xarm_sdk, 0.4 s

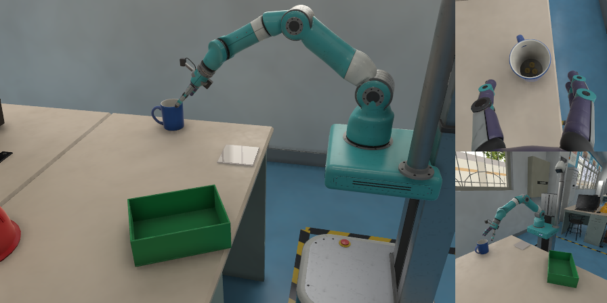R 680 -66 880, 63 -1 -78, -1 -100 0, 106, tips 0 -62 123, 10 61 123, -10 61 123. Camera 169 1207 1429, 24 -84 -49, -97 -26 -3
arm.set_servo_cartesian([679.8, -66.0, 879.6, -180.0, -39.1, -0.8])
arm.set_gripper_position(850)
arm.move_thumb(0.0, -61.7, 122.5)
arm.move_index(9.7, 60.5, 123.5)
arm.move_middle(-9.7, 60.5, 123.5)

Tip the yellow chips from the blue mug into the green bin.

arm.set_servo_cartesian([718.5, -63.7, 832.8, -180.0, -39.1, -0.8])
arm.set_gripper_position(707)
arm.move_thumb(0.0, -47.4, 125.5)
arm.move_index(9.7, 49.2, 125.5)
arm.move_middle(-9.7, 49.2, 125.5)
